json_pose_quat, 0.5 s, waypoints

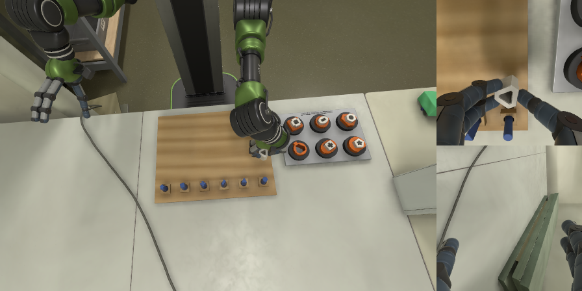R 460 -317 255, 82 -21 -53, 51 -13 85, 126, tips 0 -75 146, 12 74 147, -12 74 147. L 554 226 76, -1 -3 -100, 16 99 -4, 17, tips 0 17 144, 12 -17 147, -12 -18 146. Base. Camera 771 99 742, -36 -3 -93, 7 100 -6
{"right": {"position": [0.460, -0.317, 0.255], "rotation": [0.384, 0.691, 0.535, 0.300], "gripper": 0.126, "thumb": [0.000, -0.075, 0.146], "index": [0.012, 0.074, 0.147], "middle": [-0.012, 0.074, 0.147]}, "left": {"position": [0.554, 0.226, 0.076], "rotation": [0.002, -0.078, -0.997, 0.018], "gripper": 0.017, "thumb": [0.000, 0.017, 0.144], "index": [0.012, -0.017, 0.147], "middle": [-0.012, -0.018, 0.146]}, "base": [0.000, 0.000, 0.000]}

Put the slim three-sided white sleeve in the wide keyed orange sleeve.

{"left": {"position": [0.548, 0.278, 0.097], "rotation": [0.006, -0.270, -0.963, 0.014], "gripper": 0.002, "thumb": [0.000, 0.006, 0.141], "index": [0.012, -0.008, 0.143], "middle": [-0.012, -0.009, 0.143]}}
